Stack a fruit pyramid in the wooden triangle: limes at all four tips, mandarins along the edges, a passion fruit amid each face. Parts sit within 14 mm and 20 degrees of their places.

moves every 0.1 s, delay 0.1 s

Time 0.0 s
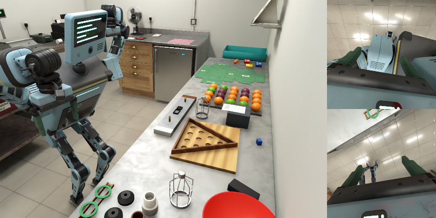C528 R409591406500600501442500419110e341559434 L420569589501600499442500419110e426552657

hold
R500498500 L500499500
R500494500e500494501 L499495500e505496500
R499489501e499489502 L499490501e508492499
R499485501e499484503 L500486501e507487500
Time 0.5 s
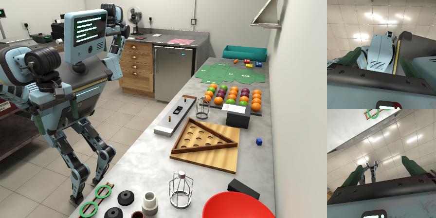C528 R409588406500600501442500419110e341556434 L420566589501600499441500419110e427550656

R500482500e500481503 L500482500e505483500
R500477500e501478504 L500477500e504479499
R500474500e502477505 L500474500e503478498
R500473500e502477505 L500474500500500499500e501478498
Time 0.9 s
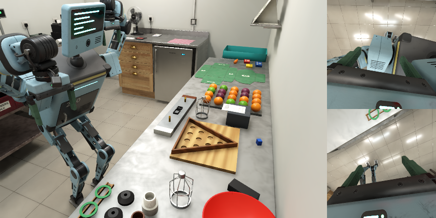C528 R409578406500600501442500419110e342547436 L420557589501600499441500419110e429541656

R500475500e502478504 L499475500e500478499
R500477500500500499500e501479503 L499477500e500479500
R500478500e500479503 L500479500e500480500
R500480500e501480503 L500480500e500481501
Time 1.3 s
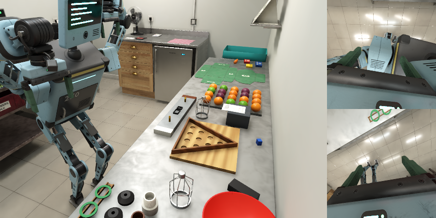C528 R409569406501600501442501419110e343540437 L419547589502600499441500419110e429534655

R500481500e501481503 L500481500499500500500e500481501
R500479500499500500500e501480503 L500480500e500481501
R500479500e501480503 L500480501e499480501
R500478500e502479503 L500479501e498479500
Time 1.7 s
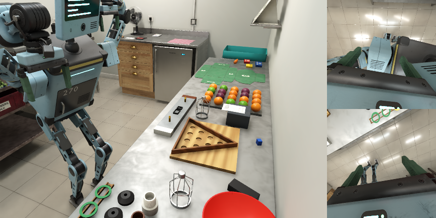C528 R409559407501600500442500419110e343529439 L419538589502600498441500419110e429523656

R499479500e501480503 L500479500e498478501
R499478500e501479503 L499479500e498478501
R500478500e501479503 L499480500e498478502
R500478501e501480502 L499480501e498477502
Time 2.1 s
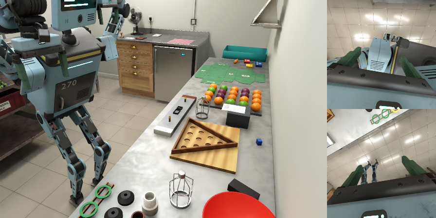C528 R409550406501600500442500419110e344523440 L419529589502600498441500419110e428516656

R500477501e501481501 L500478501e497476502
R500476500e501483501 L500476500500500499500e496475502
R500479500e501485500 L499479500e496475503
R500479500e501487499 L499480500e495475504
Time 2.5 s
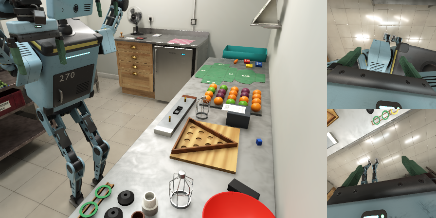C528 R408539407501600500442500419110e345513441 L419519590502600498441500419110e426503657

R500478500e503491498 L500478500e494474504
R498475501499500499500e503493498 L501478500e494474503
R492466504498500497500e493484503 L501481499e494475503
R488460507497500495500e485474509 L501486499500500501500e494476504
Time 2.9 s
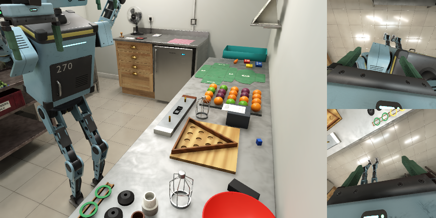C528 R407527408503600498442500419110e345507441 L419510590502600498441500419110e424492658

R489466508497500496500e486476510 L501492499e496483502
R494482505498500498500e492487506 L503497499501500501500e501492499
L505501497
hold
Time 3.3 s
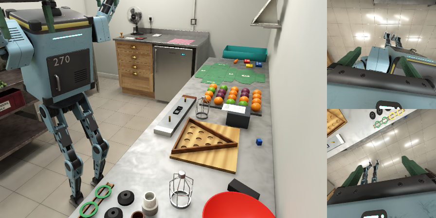C528 R404519410506600495442500419110e341501444 L420508589500600500441500419110e424487658

hold
R498496502500500499500
hold
L499499501 B501501499
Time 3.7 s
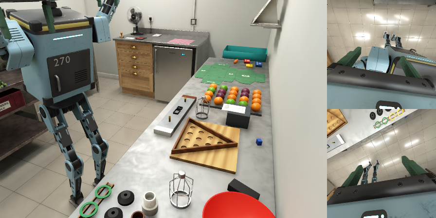C528 R404518410507600496442501419110e341501444 L420508589501600499441500419110e424487658

B506505495
B513510489
B521516483
B527521479
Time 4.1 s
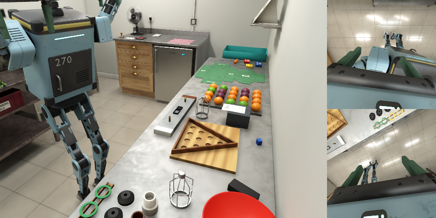C528 R404518409507600495440501420110e342501444 L424507587501600499440500420110e428487658

B533525474
B538528470
B542530467
B545533465
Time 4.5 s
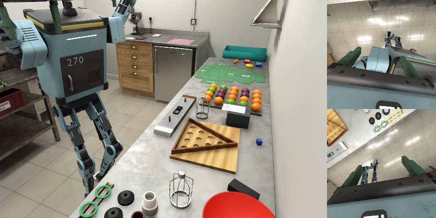C528 R411518405507600495434501425110e351501445 L445508582501600499433500425110e452487652

B547534463
B547535462
B547535462
R499499500 B546533464
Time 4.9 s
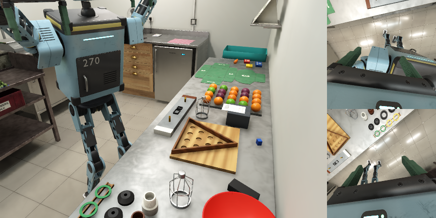C528 R420518398506600494425501434110e365501446 L476508569501600499424500434110e495487636

B544532465
B540529468
B535526472
B530523476
